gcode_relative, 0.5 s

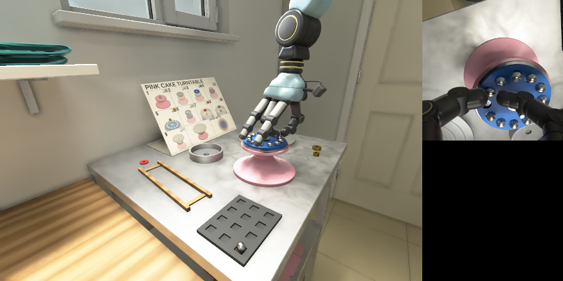R 608 -34 116, 3 10 -99, 19 98 11, 10, tips 0 -19 158, 30 112 167, 0 15 160, -30 112 167. Base. Camera 311 463 315, 73 -58 -35, -63 -77 -4

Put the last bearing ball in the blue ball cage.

G91 G1 X-53.3 Y76.9 Z8.4 A-1.7 B0.4 C0.4 S19.2
M100 (thumb) 0.0 -2.8 0.0
M100 (index) 0.0 11.0 -10.0
M100 (middle) 0.0 3.8 0.0
M100 (ring) 0.0 11.7 -9.7
